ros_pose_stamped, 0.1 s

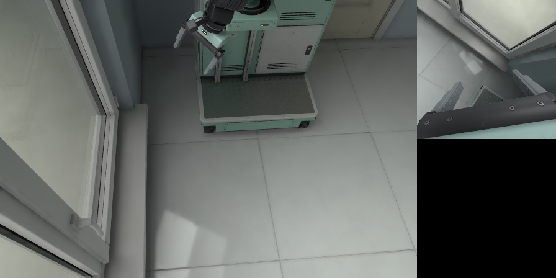R 470 -328 747, 6 -43 -90, -65 -70 29, 110. Camera 1182 -359 1482, -50 7 -86, 8 100 3
pose: {position: {x: 0.4705, y: -0.3277, z: 0.7468}, orientation: {x: 0.916, y: -0.333, z: 0.103, w: 0.197}}
gripper: {position: 0.1100}

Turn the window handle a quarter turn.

pose: {position: {x: 0.4716, y: -0.3273, z: 0.7260}, orientation: {x: 0.916, y: -0.333, z: 0.104, w: 0.197}}
